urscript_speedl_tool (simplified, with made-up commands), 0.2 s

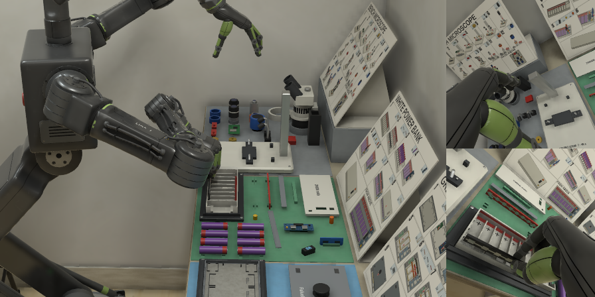R -29 899 1750, 10 99 -6, 99 -11 -11, 0, tips 15 39 124, 16 53 125, 6 45 63, -10 42 56, -22 42 51. L 42 626 1948, 0 100 0, -98 0 -17, 96, tips 15 12 123, 21 -106 124, 4 -106 125, -13 -107 122, -28 -104 102. Base. Camera 1743, 0 43 90, 100 -1 0

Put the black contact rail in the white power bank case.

right: speedl(in_tool([0.001, 0.000, 0.030, 0.06, -0.01, -0.01]), a=5)
right: rq_move(255)
right: set_thumb([0.000, 0.000, 0.000])
right: set_index([0.000, 0.000, 0.000])
right: set_middle([0.000, 0.000, 0.000])
right: set_ring([0.000, 0.000, 0.000])
right: set_little([0.000, 0.000, 0.000])
left: speedl(in_tool([0.000, 0.000, 0.000, 0.00, 0.00, 0.00]), a=5)
left: rq_move(0)
left: set_thumb([0.000, 0.000, 0.000])
left: set_index([0.000, 0.000, 0.000])
left: set_middle([0.000, 0.000, 0.000])
left: set_ring([0.000, 0.000, 0.000])
left: set_little([0.000, 0.000, 0.000])
set_base([0.000, 0.000, 0.00])
